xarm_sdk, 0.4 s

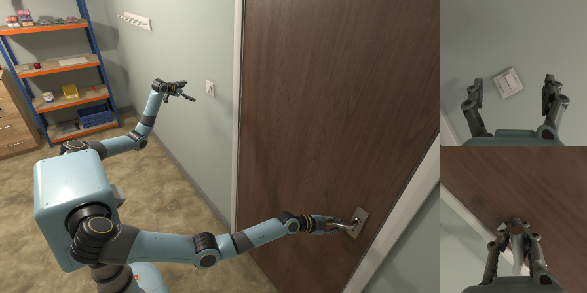R 831 -538 953, 87 -43 -24, 47 58 67, 0. L 717 471 1192, 87 25 -43, 0 86 50, 104. Camera 128 -773 1747, 44 69 -58, 84 -55 -2
right.set_servo_cartesian([830.7, -538.0, 953.1, 110.0, 44.7, 78.0])
right.set_gripper_position(0)
left.set_servo_cartesian([717.0, 471.3, 1191.8, 130.3, 48.6, 138.8])
left.set_gripper_position(850)

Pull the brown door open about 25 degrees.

right.set_servo_cartesian([818.5, -550.1, 935.6, 110.0, 44.1, 77.0])
left.set_servo_cartesian([718.8, 468.0, 1192.2, 130.2, 48.5, 138.7])
